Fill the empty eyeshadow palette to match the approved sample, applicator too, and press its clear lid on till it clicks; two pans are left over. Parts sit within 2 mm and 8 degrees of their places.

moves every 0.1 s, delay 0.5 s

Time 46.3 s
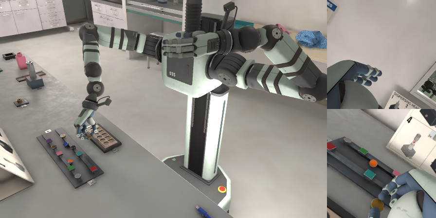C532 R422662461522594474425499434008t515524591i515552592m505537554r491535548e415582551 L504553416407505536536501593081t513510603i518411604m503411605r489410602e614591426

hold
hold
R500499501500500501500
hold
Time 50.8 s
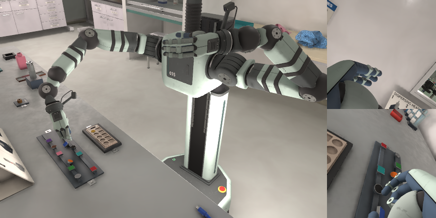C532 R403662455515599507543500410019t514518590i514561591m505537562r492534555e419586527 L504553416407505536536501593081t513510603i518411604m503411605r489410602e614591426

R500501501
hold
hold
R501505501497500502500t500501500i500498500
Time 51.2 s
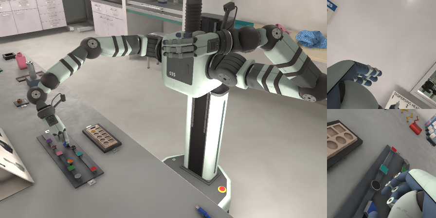C532 R399664452509599511564503423019t514518590i514561591m505537562r492534555e423593516 L504553416407505536536501593081t513510603i518411604m503411605r489410602e614591426

R501509501495500504500t501505500i501495500
R501509502495500504500
R501507502496500503500i500495500
R501504502497500502500i500495500
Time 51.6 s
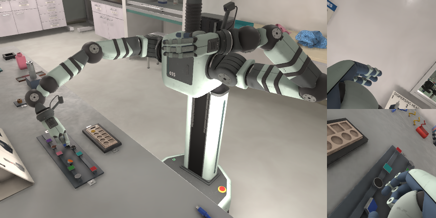C532 R399664452508599512566503425019t514518590i514561591m505537562r492534555e423594515 L504553416407505536536501593081t513510603i518411604m503411605r489410602e614591426

Rt500501500i500495500
Rt500502500i501495500
Rt500499500i500499500
Rt500502499i500498499m500500499r500500499
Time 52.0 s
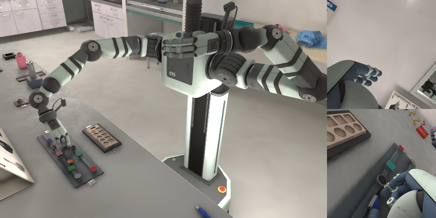C532 R399668452503600505566502425012t514522590i515556591m505537562r492534555e421593518 L504553416407505536536501593081t513510603i518411604m503411605r489410602e614591426

Rt500504498i500496498m500500497r500500497
Ri501496498
Rt501505499i501494498m500500497
R501498501m500500497r500500498
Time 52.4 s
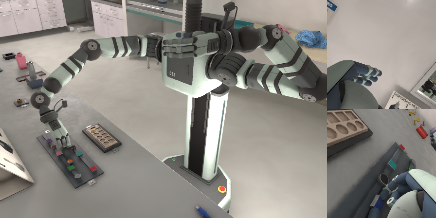C532 R399669452503600504566501425009t514523591i515552592m505537562r492534555e421593519 L504553416407505536536501593081t513510603i518411604m503411605r489410602e614591426

R501492501500501500500r500500498
R502486502500503501500t500505498m500500497r500500498
R504485505500509503500
R508487507500515506500t500504498i501496498m500500498r500500498e495474523
R510491510500518507500t500503498i501497498m500501498r500501498e495476527
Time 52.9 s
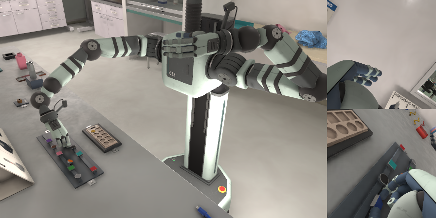C532 R399669452503600504566501425008t514524591i515552592m506537559r492534553e421592519 L504553416407505536536501593081t513510603i518411604m503411605r489410602e614591426

R512494511501518507500m500500499r500501499e497479526
R513496512501517507500t500504498i500496498e498484522
R512498511501517507500r500501500
R512499511500518507500t500504498i500495498r500501499
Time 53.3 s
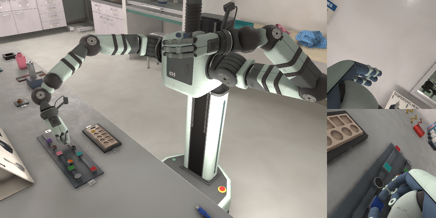C532 R400664453500600504559503419008t515523591i515552592m506537556r492534550e420584525 L504553416407505536536501593081t513510603i518411604m503411605r489410602e614591426

R513499511500518507500m500501499
R513499512500518507500r500501499
R512500511501517507500i501495498
R512500511501517507500
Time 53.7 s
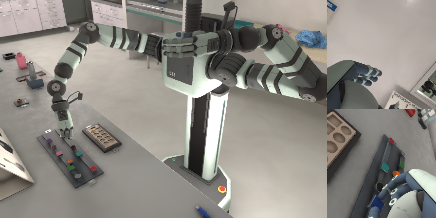C532 R405662457491599506535509407008t515524591i515552592m506537554r492535549e419576536 L504553416407505536536501593081t513510603i518411604m503411605r489410602e614591426

R512500511501518507500
R512500511500518507500
R512499511500518507500
R512499511501518507500
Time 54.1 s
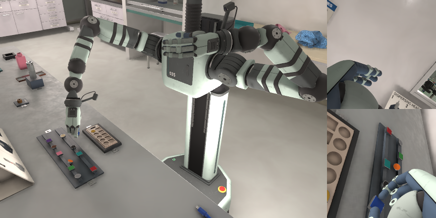C532 R410662462484598509507511401008t515524591i515552592m506538554r492536548e419571540 L504553416407505536536501593081t513510603i518411604m503411605r489410602e614591426

R512500511501518507500t500503498i501496498r500499500e512494473
R512500511501518507500t500502499i500497499m500499501r500499501
R512500511501518507500m500499502r500499502
R512501511501518507500m500499503r500499502
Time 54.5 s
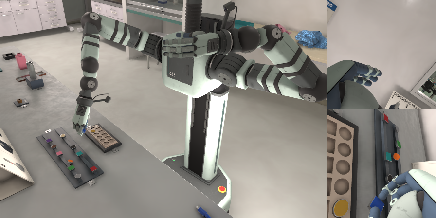C532 R415662467477596515480511403008t515524591i515552592m506538553r492537548e422567536 L504553416407505536536501593081t513510603i518411604m503411605r489410602e614591426

R512501511500518507500
R512502511500518507500
R510504510500518507500r500500501e532501461
R507508508500514506500e530502467
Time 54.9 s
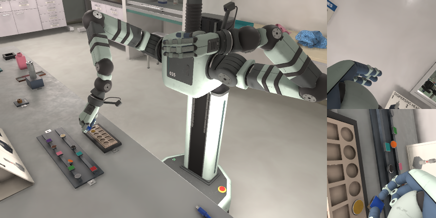C532 R420662471473593523454508411008t515524591i515552592m506537554r492536548e429564523 L504553416407505536536501593081t513510603i518411604m503411605r489410602e614591426

R503509504500509504500e520506477
R501507502500505501500e509506489
R500503502500502500500
hold
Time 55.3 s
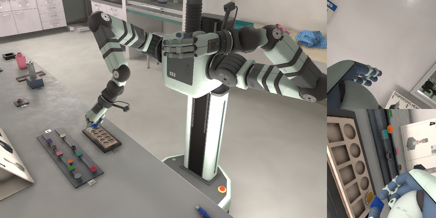C532 R425663476471591531432503426008t515524591i515552592m506537556r492535550e440564508 L504553416407505536536501593081t513510603i518411604m503411605r489410602e614591426

hold
R500498501496499497500
R500499501492499493500
R500499501490499491500
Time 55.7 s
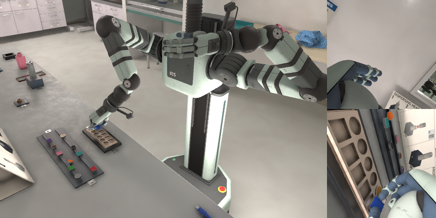C532 R426666477470589534424500435008t515524591i515552592m506537557r492535551e446566502 L504553416407505536536501593081t513510603i518411604m503411605r489410602e614591426

R500500502490500492500
R500499501490500492500
R501499501490499492500
R500499501490499491500
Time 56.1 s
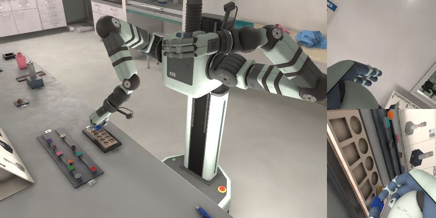C532 R427665477473591531424499435008t515524591i515552592m506537557r492535551e443564505 L504553416407504536536501593081t513510603i518411604m503411605r489410602e614591426

R500500502490499491500
R500500501490499492500
R500500501490499492500
R500500501490499491500
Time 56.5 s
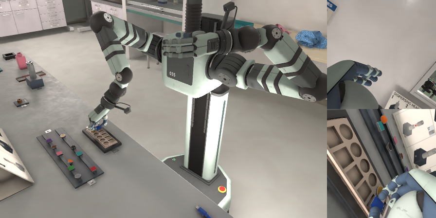C532 R427666477484597517425499434008t515524591i515552592m506537557r492535551e435563515 L504553416407505536536501593081t513510603i518411604m503411605r489410602e614591426

R500500501490499492500
R500500502494500495500
hold
hold
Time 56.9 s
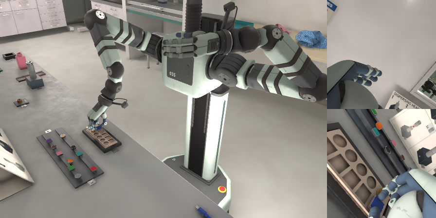C532 R427666476496600503426499433008t515524591i515552592m506537557r492535551e426565528 L504553416407505536536501593081t513510603i518411604m503411605r489410602e614591426

hold
hold
R499499502
hold
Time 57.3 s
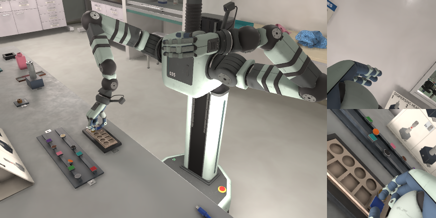C532 R427666476505600492426499433008t515524591i515552592m506537557r492535551e422568538 L504553416407505536536501593081t513510603i518411604m503411605r489410602e614591426

R499500502
hold
hold
R500500501t500501499
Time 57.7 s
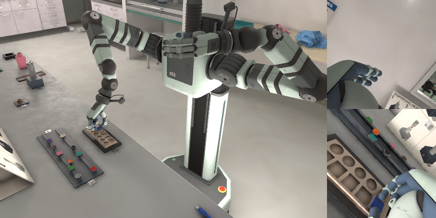C532 R427666476506600492426499433008t515524591i515552592m506537557r492535551e422568538 L504553416407505536536501593081t513510603i518411604m503411605r489410602e614591426

Ri500499500
R500501501t500499500i500501500
hold
Rt500498500
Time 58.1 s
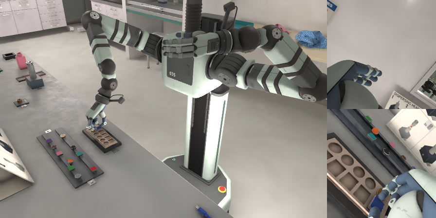C532 R427666476506600492426499433008t515524591i515552592m506537557r492535551e421568538 L504553416407505536536501593081t513510603i518411604m503411605r489410602e614591426

Rt499496500i499505500m500500502r500499502
R500498501t499494500i499508499m500500504r500499503
R500497501m500500504r500499504
R501495501t500498500m500500503
R500492501500499500500m500500502
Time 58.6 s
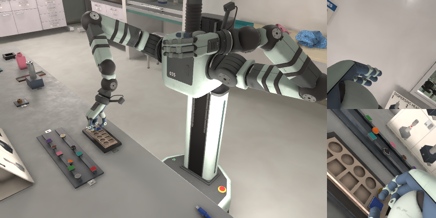C532 R427667476505600492426499433009t515523591i515553592m506537557r492535551e421568538 L504553416407505536536501593081t513510603i518411604m503411605r489410602e614591426

R499489496500495502500r500500501
R497489490500490504500
R496492485500485505500
R495496482501482505500
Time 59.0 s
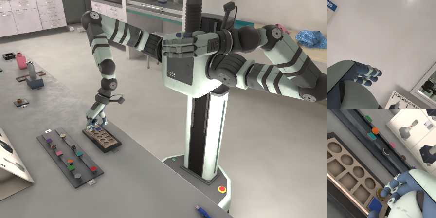C532 R427666476506600492426499433018t514517591i514560591m506537560r492534554e422567539 L504553416407505536536501593081t513510603i518411604m503411605r489410602e614591426

R494498480501482506500
R494499480500482506500
R494500480500482506500
R494500481500481506500e497509495
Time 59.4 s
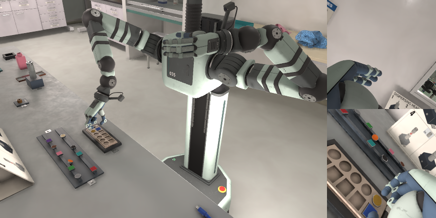C532 R426662473502600493433496426019t514517591i514561591m506537562r492534555e422566541 L504553416407504536536501593081t513510603i518411604m503411605r489410602e614591426

R495499481501481506500e497508494
R495499481501482506500e499507491
R494500480500482506500
R494500480500481506500
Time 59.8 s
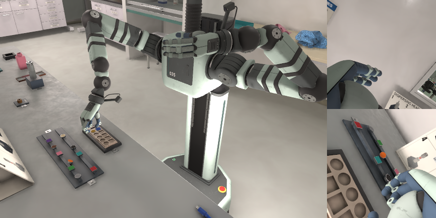C532 R423661465495600494456493411019t514517591i514561591m506537562r492534555e421568540 L504553416407505536536501593081t513510603i518411604m503411605r489410602e614591426

R494499481500481506500
R494499481500482506500
R494500481501482506500
R495500481501482506500
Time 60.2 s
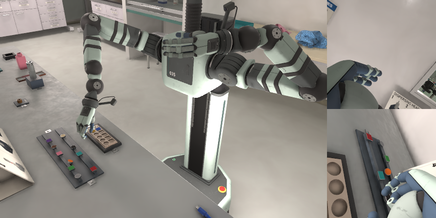C532 R420661456488599494483491402019t514517591i514561591m506537562r492534555e420571536 L504553416407505536536501593081t513510603i518411604m503411605r489410602e614591426

R495500481500482506500
R494500481500482506500
R494500481500482506500
R494500481501482506500
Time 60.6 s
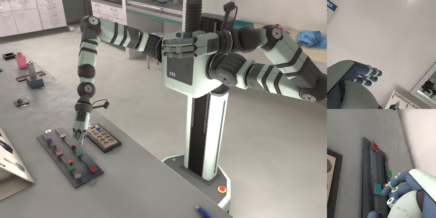C532 R417661447481598490511492401019t514517591i514561591m506537562r492534555e422572530 L504553416407505536536501593081t513510603i518411604m503411605r489410602e614591426

R494501481501482506500
R494502482500482506500
R495506487500485505500
R497508492500490503500
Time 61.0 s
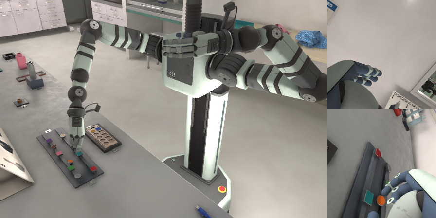C532 R415661438475596485538496408019t514517591i514561591m506537562r492534555e424575523 L504553416407505536536501593081t513510603i518411604m503411605r489410602e614591426

R499506497500495502500
hold
R500499502
hold
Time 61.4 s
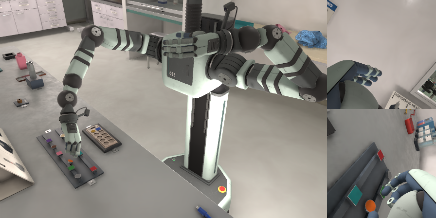C532 R412662429471593479561501421019t514517591i514561591m506537562r492534555e427580514 L504553416407505536536501593081t513510603i518411604m503411605r489410602e614591426

hold
hold
hold
R499499502
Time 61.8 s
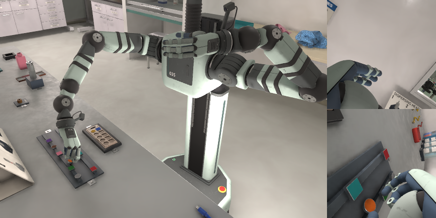C532 R412664427470593477567503425019t514517591i514561591m506537562r492534555e427582513 L504553416407505536536501593081t513510603i518411604m503411605r489410602e614591426

hold
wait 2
R500504500500500499500t500504500i500497500
R499509499499499498500t500505500i500495500
R499510499499499498500
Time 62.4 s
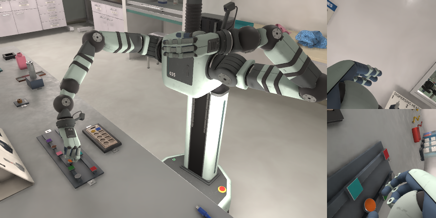C532 R411664428470593478566503425019t514517591i514561591m506537562r492534555e427582513 L504553416407504536536501593081t513510603i518411604m503411605r489410602e614591426

R498508499499500498500t500503500i500495500
R499504500i500495500
Rt500502500i500495500
Rt501502500i501495500
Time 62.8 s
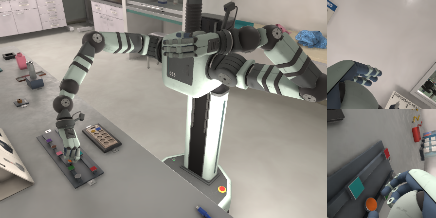C532 R411666427471593477567502426015t514520591i514559591m506537562r492534555e427584512 L504553416407504536536501593081t513510603i518411604m503411605r489410602e614591426

Rt500500499i500499499
Rt500503498i500497498m500500498r500500498
R500500501m500500497
Rt501505498i501495498r500500497
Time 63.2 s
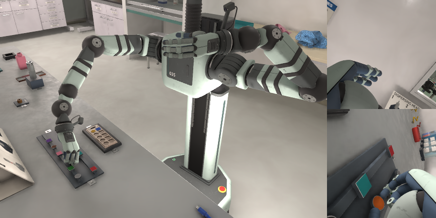C532 R411669427473593476567501426009t514523591i515553592m506537562r492534555e427587512 L504553416407505536536501593081t513510603i518411604m503411605r489410602e614591426

Rm500500497
Rr500500498
Rt500504499m500500497r500500498
R501496501r500500498
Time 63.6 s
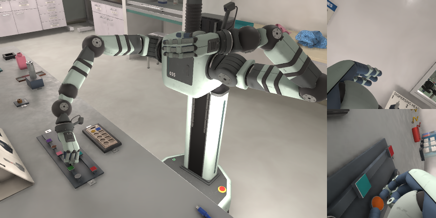C532 R411668427473593476567501426008t514524590i515552591m506537560r492534554e426587512 L504553416407504536536501593081t513510603i518411604m503411605r489410602e614591426

R501489502500501499500
R501484505500506498500m500500498r500500498
R503484509500512495500
R505487513499516493500
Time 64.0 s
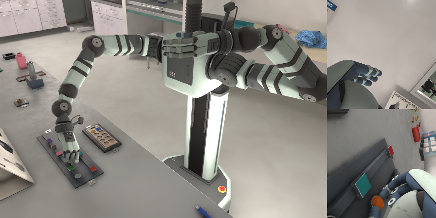C532 R411668427473593476567501426008t515524590i515552591m506537557r492534551e427587512 L504553416407504536536501593081t513510603i518411604m503411605r489410602e614591426

R505492517499518493500m500501498r500501498e492489520
R506496518500518493500e491494520
R507498518500518493500e492496519
R506499519500517493500e494495517
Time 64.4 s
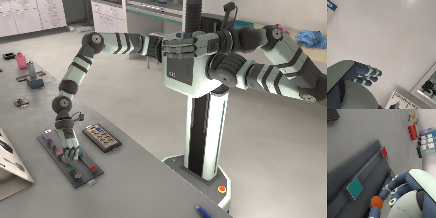C532 R412663428475594479560498420008t514524591i515552591m506537555r492534549e426582515 L504553416407504536536501593081t513510603i518411604m503411605r489410602e614591426

R506499519500517493500r500501500
R506499519500518493500
R506499519499518493500
R506499519499518493500
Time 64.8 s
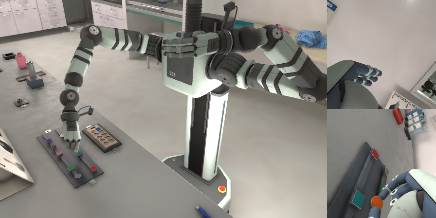C532 R414662435480597484536492407008t514524591i515552591m506538553r492535547e422578524 L504553416407505536536501593081t513510603i518411604m503411605r489410602e614591426

R506499518500517492500
R506499518500517492500
R506500519500518493500
R506499519500518493500
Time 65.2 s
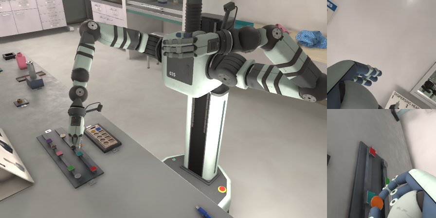C532 R417662443487598488509489401008t514524591i515552591m506538553r492536547e420575531 L504553416407504536536501593081t513510603i518411604m503411605r489410602e614591426

R507499519500518493500
R506499519500518493500
R506499519499517493500
R506500519499517493500e499501508
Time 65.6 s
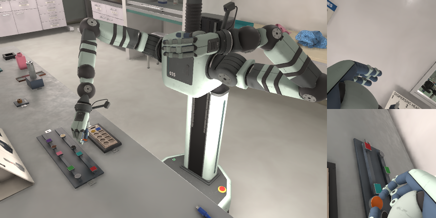C532 R420662451496599489482489402008t514524591i515552591m506538553r492536547e419574537 L504553416407505536536501593081t513510603i518411604m503411605r489410602e614591426

R506501519500518493500e499500506
R506501518500518493500
R506502518500518493500
R505506515500515494500
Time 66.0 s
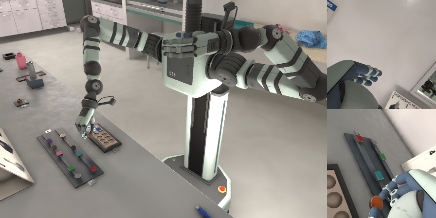C532 R423661459504599488456491411008t514524591i515552591m506538553r492536547e419572541 L504553416407504536536501593081t513510603i518411604m503411605r489410602e614591426

R503510509500510496500
R501510504500506498500
R500505502500503499500
R500501501
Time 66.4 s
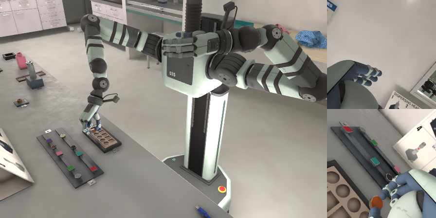C532 R425662466511598486433497426008t514524591i515552591m506538553r492536547e419572543 L504553416407505536536501593081t513510603i518411604m503411605r489410602e614591426

hold
hold
hold
hold
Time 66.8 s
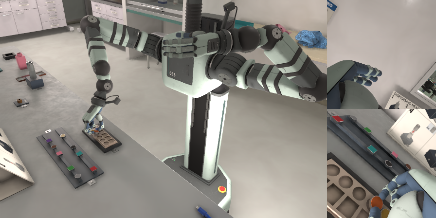C532 R426666468514598484425500433008t514524591i515552591m506538553r492536547e418573541 L504553416407505536536501593081t513510603i518411604m503411605r489410602e614591426

R501500500
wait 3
R500500501504500498500
R500501501508500497500
R500501500509500497500
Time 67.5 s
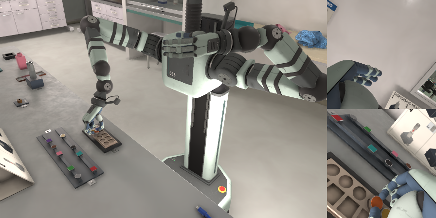C532 R426666468514598484425500433008t514524591i515552591m506538553r492536547e418573541 L504553416407505536536501593081t513510603i518411604m503411605r489410602e614591426

R500501500509500497500
hold
hold
hold
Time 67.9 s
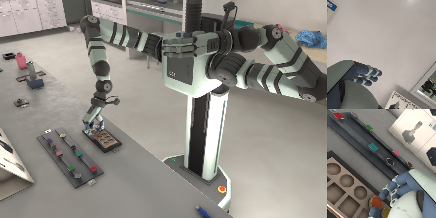C532 R426666468516598490426505433008t514524591i515552591m506538553r492536547e419572539 L504553416407505536536501593081t513510603i518411604m503411605r489410602e614591426

hold
hold
R500501500t500502499i500498499
R499502500t499500500i500499500
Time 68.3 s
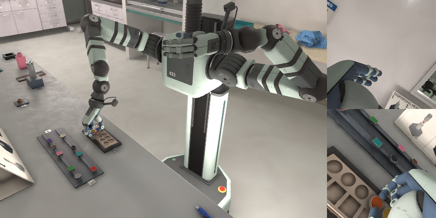C532 R426667468519598498426513434008t514524591i515552591m506538553r492536547e421571535 L504553416407505536536501593081t513510603i518411604m503411605r489410602e614591426

Rt500499500i500501500
hold
Rt500498500i500502500
Rt500498500i500503500m500500501r500500501
R500499501t499495500i499506500m500499505r500499504
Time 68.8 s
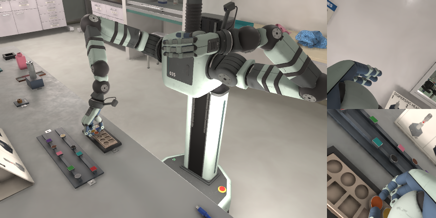C532 R426667468519598498426513434008t514524591i515552591m506538553r492536547e421571535 L504553416407505536536501593081t513510603i518411604m503411605r489410602e614591426

R500498501t500495500i499507500r500499504
R500494501m500500505r500499505
R501491500t500499500m500500505r500499504
R502488496r500499503
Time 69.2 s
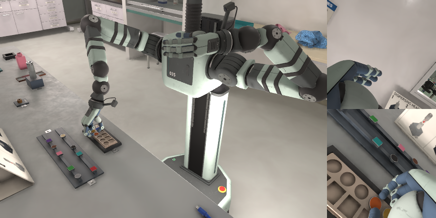C532 R426667468519598498426513434011t514522591i515554591m506538553r492536548e421571535 L504553416407505536536501593081t513510603i518411604m503411605r489410602e614591426

R503487489498500499500m500500503r500500502
R504491476496500499500
R506496465495500499500
R508499458494500499500e506510471
